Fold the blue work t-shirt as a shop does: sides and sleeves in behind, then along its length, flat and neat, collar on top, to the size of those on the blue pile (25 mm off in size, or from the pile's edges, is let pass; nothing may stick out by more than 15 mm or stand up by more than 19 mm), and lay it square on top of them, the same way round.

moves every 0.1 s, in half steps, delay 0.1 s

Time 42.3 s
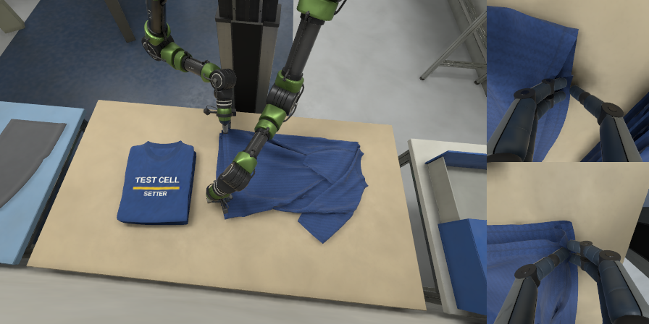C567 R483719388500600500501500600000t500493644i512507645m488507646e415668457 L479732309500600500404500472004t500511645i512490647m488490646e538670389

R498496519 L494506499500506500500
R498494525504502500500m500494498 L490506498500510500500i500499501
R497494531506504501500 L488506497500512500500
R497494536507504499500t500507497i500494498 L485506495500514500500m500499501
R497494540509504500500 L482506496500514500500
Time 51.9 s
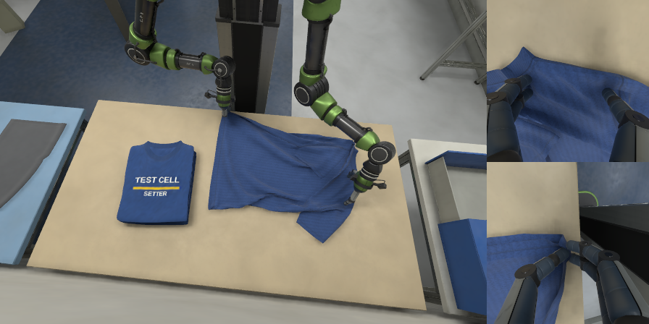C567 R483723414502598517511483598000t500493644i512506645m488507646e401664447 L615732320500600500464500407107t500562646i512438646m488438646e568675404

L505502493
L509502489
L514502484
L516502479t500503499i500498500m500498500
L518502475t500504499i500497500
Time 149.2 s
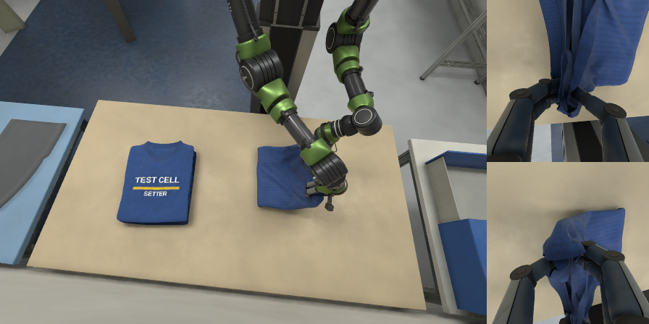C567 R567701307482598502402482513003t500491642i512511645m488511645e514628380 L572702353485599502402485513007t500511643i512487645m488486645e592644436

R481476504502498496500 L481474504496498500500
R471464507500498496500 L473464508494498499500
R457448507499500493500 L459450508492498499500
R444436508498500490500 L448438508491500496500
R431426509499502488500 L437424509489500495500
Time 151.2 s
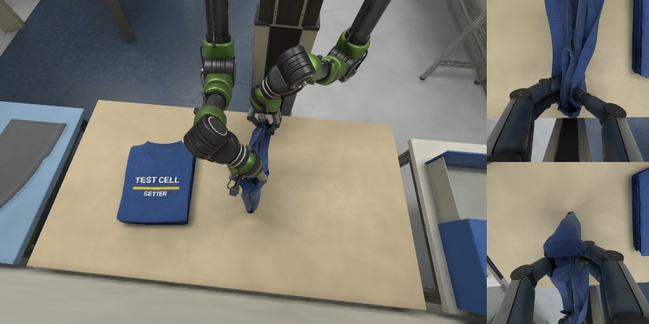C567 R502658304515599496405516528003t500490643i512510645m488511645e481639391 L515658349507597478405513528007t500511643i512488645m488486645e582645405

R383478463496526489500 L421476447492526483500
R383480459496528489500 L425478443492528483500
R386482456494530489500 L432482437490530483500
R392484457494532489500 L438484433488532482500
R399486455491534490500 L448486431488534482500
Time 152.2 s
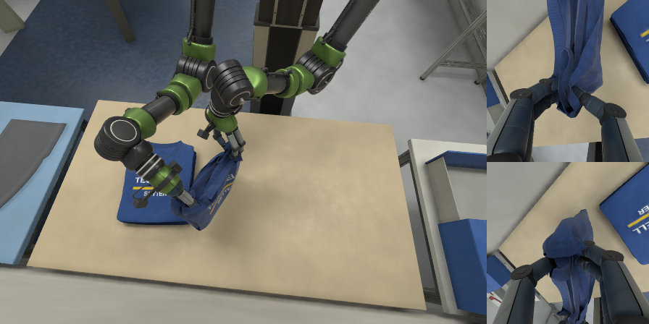C567 R460652287526594478428534561003t500490643i512510645m488511645e465634386 L491652323518589458431542559006t500510643i512488645m488486645e554632383

R432492466485544489500 L481494415481540478500
R437494470485546489500 L486496413483542479500
R449496473484546491500 L492496413486542483500
R458496477486546492500 L499496414489542486500
R467498481487546494500 L501496413492542488500
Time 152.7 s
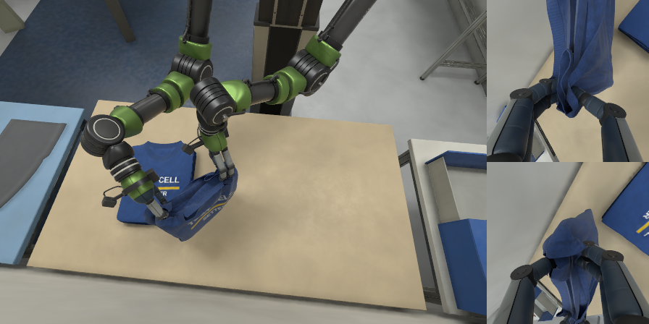C567 R447652280525589462452545575003t500490643i512510645m488511645e463635389 L487652305517581444457557570006t500510642i512488645m488486645e548625376

R470498484486548496500 L503498414494542489500
R476498489486546496500 L503498418494540489500
R481498494488546497500 L503498425496536489500
R486496496490542498500 L504498432496532489500
R490496498492538499500 L503496440498530490500i500511496
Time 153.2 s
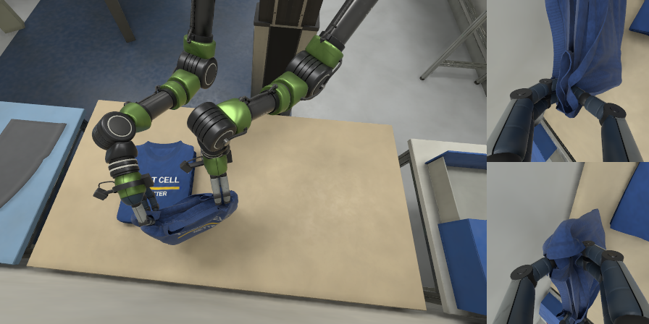C567 R441652277514585449479553582003t500491643i512510645m488511645e467639395 L486652288507578437481563576006t500510642i512488645m488486645e546619368

R494498499493534501500 L502496446497526492500
R496498500493530501500 L502498455499522493500
R499498502495524502500 L501498463498518495500
R499496502496518500500 L502498470500516496500
R501496503497514501500 L502496481
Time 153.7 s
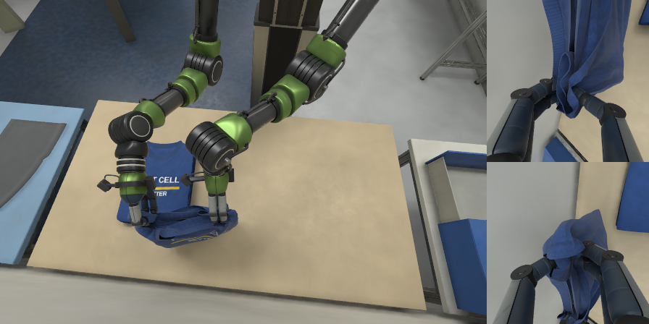C567 R439652276502583444497556583003t500491643i512510645m488511645e471641398 L486652278501577436497564577006t500510642i512488645m488487645e545614362

R503498503498510499500 L503498488499508497500
R503498503
hold
hold
hold
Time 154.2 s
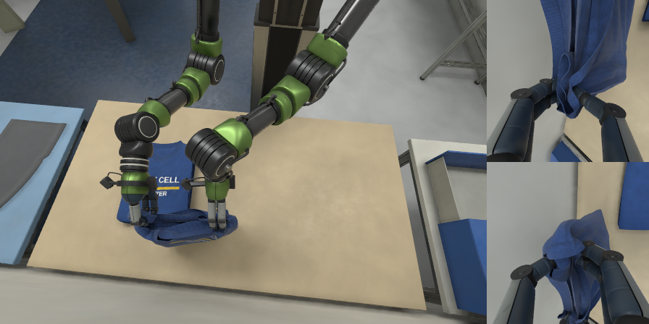C567 R439652276499582443501557582003t500491643i512510645m488511645e472641399 L486652276499576436501564576006t500510642i512488645m488487645e544613361

hold
hold
L503496503
R505496502 L505496504
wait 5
B500496500
B500486500
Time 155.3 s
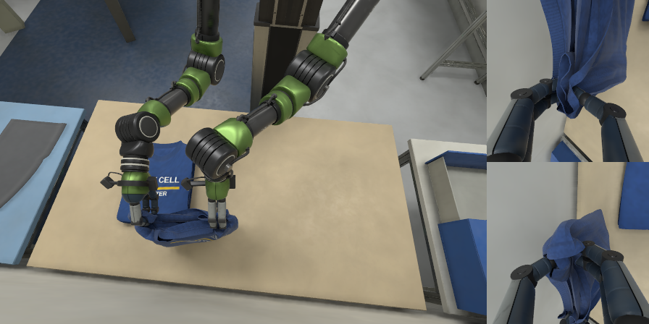C567 R439651276499582443501557582003t500491643i512510645m488511645e471641399 L486652276499576436501564576006t500510642i512488645m488487645e544613361

B500474501
L494498504501500498500 B500463501
B500454501
B500447500
B500444501
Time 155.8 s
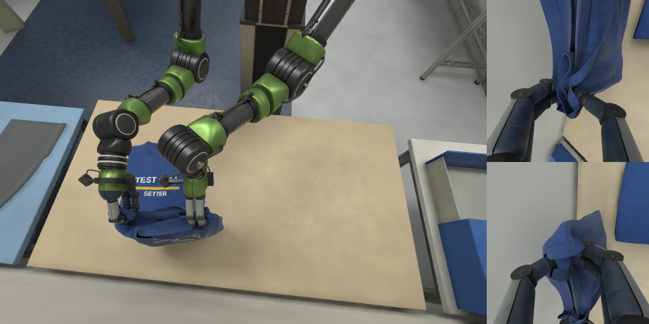C567 R420651278499582443501557582003t500491643i512510645m488511645e452641402 L467652278499577436501564577006t500510642i512488645m488487645e524613364

B500444501
B500447501
B500452500
B500459500
B500469501
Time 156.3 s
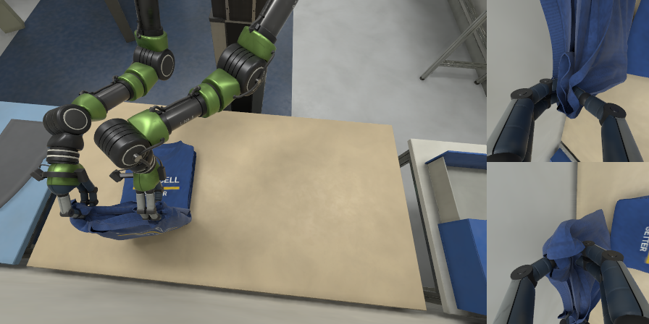C567 R393652282500582443501557582003t500491643i512510645m488511645e425641405 L440652282500577436501564577006t500510642i512488645m488487645e498613367

B500480501
B500491500
hold
hold
hold
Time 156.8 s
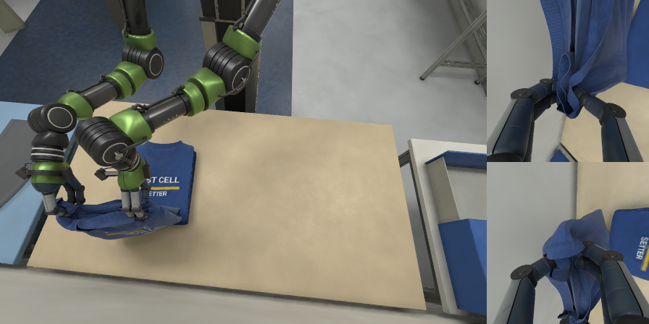C567 R389651282500582443501557582003t500491643i512510645m488511645e420641405 L436652282500577436501564577006t500510642i512488645m488487645e493613368

hold
hold
hold
hold
R505496502
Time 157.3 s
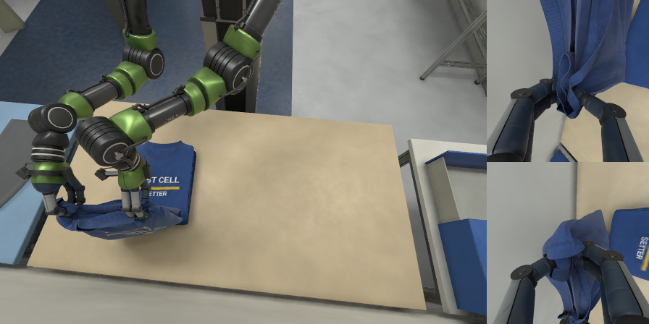C567 R388652282500582443501557582003t500491643i512510645m488511645e420641405 L434652282500577436501564577006t500510642i512488645m488487645e493613368

hold
hold
hold
hold
hold
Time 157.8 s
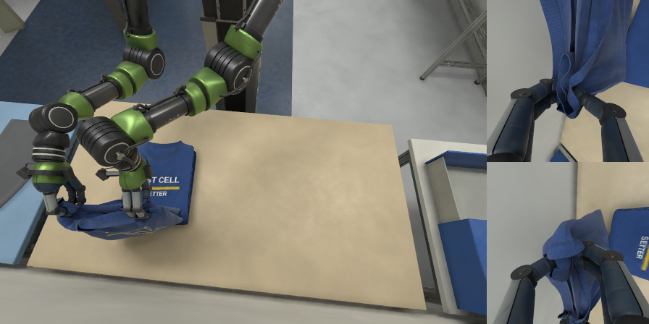C567 R389651282500582443501557582003t500491643i512510645m488511645e420641405 L435652282500577436501564577006t500510642i512488645m488487645e493613368

hold
hold
hold
hold
hold
hold
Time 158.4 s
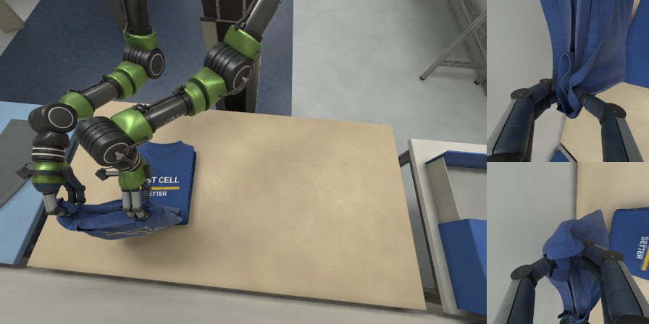C567 R388651282500582443501557582003t500491643i512510645m488511645e420641405 L435652282500577436501564577006t500510642i512488645m488487645e493613368

R504498502 L504498500
R504498500497502501500 L504498495497502501500
R505498498496506500500 L507498490496506500500
R508500497494508499500 L508498482495508502500
R508500492493512501500 L510500474493512501500
R510502491491514500500 L510502467491514500500
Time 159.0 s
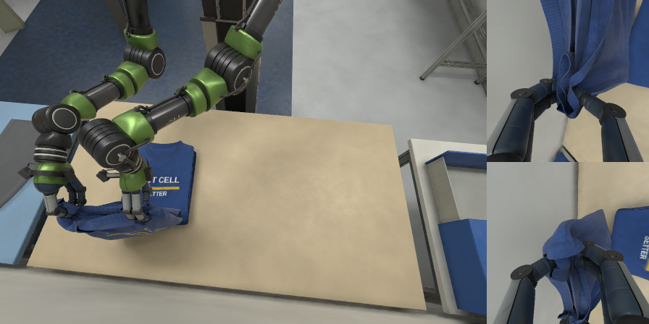C567 R389652281498581441504559581003t500491643i512510645m488511645e421642406 L436652279497575434503566575006t500510642i512488645m488487645e494613367

R509506489490516502500 L509506465491516500500
R510508487490516502500 L508508462488516501500
R510512487490514502500 L507512464490514502500
R510516487490512502500 L508516466490512502500
R509520489491510500500 L508520473491510500500
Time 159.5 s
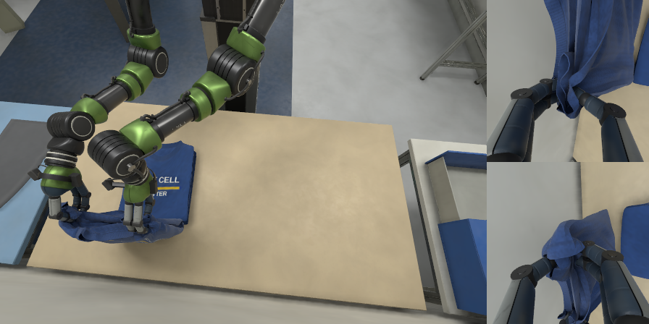C567 R390654278491577437511564576003t500491643i512510645m488511645e423642408 L436654272490571430510571570006t500510642i512488645m488487645e495612365

R509522491493508501500 L507524479493508501500
R505518493 L506520487
R503514497496502500500 L505516493
R504512502 L502512501497502501500
R504514506 L503514508
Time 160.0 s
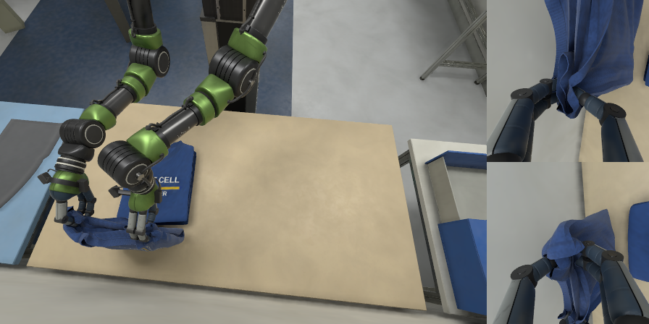C567 R391658277488575434513567573003t500491643i512510645m488511645e424643408 L437658268487569428512573567005t500510642i512488645m488487645e496612364

R502524514500502500500 L503524517500500500500
R502534525502502501500 L503534523503500499500
R503548537504500500500 L502546536
R503556547504498500500 L502556549505500498500
R502562555507498499500 L503562563507498499500
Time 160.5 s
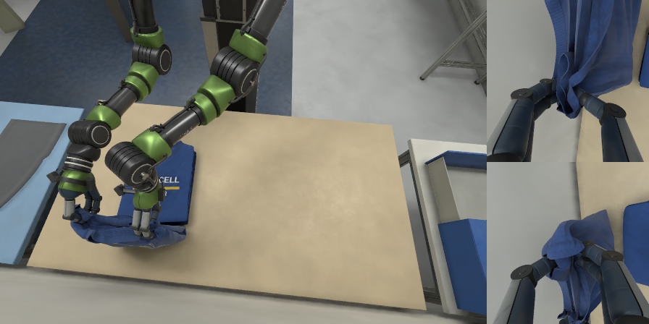C567 R391665281488575435513566574002t500491643i512510645m488511645e425644413 L437665273487570429512572568005t500510642i512488645m488487645e497616367

R500562564507496499500 L502560569507496499500
R499560565507494499500 L504560576509494500500
R500558568507492499500 L504560580509492500500
R500558568507492499500 L504558580509492500500
R500558568507492499500 L504558580510492498500
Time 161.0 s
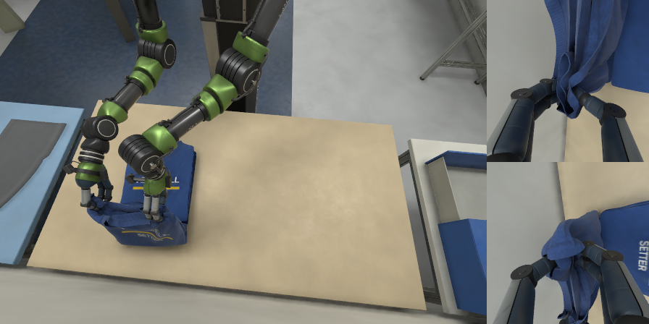C567 R391678294492579439511562578002t500491643i512510645m488511645e428646423 L437678287490574433510568573005t500510642i512488645m488487645e500623376

R500556568507492499500 L502556580510494498500
R500556568506492501500 L502556580510492498500m500512496
R500556568506492501500 L502556580509492500500
R500556568506492501500 L501556581511492500500
R500556568507492499500 L501556581511492500500m500512495
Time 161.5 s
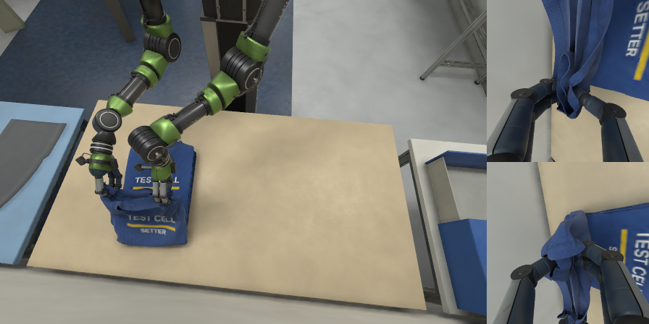C567 R391689307495581442507558581002t500491643i512510645m488511645e431647432 L437689303495578437507563577005t500510642i512488645m488487646e502629384

R500554570507494499500 L501554581511492500500
R501552571507494499500 L503554582511494500500t500487494
R501554571509494500500 L503552582511494500500
R503552571509494500500 L503552582513494499500
R502552573509494500500 L503550582513494499500
